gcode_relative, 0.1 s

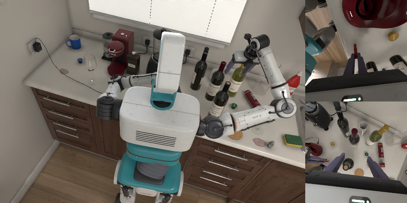R 423 -363 340, 33 6 -94, 17 -99 0, 90. L 307 -116 83, -6 -46 -88, 99 -13 0, 11. Base. Camera -598 -1 1114, 67 4 -74, 15 -98 8

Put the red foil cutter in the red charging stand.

T2 G91 G1 X-0.2 Y-0.2 Z6.6 A0.0 B0.0 C0.0 S0.0
